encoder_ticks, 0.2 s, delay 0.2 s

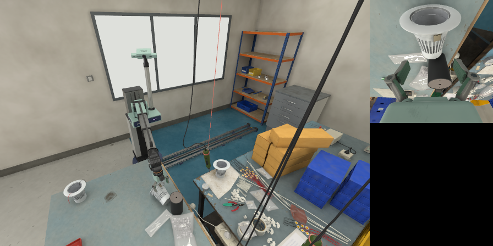R joints 11 91 256 256 4 -81 -24, 1045 -167 160, 18 4 -98, -23 97 0, 96. Torso joints 638. Base. Camera 1782 -399 1174, -73 43 -53, 51 86 0
2168,3083,256,256,2097,1122,1777,96,638,0,0,2048

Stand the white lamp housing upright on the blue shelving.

2164,3070,260,260,2098,1138,1779,96,638,0,0,2048
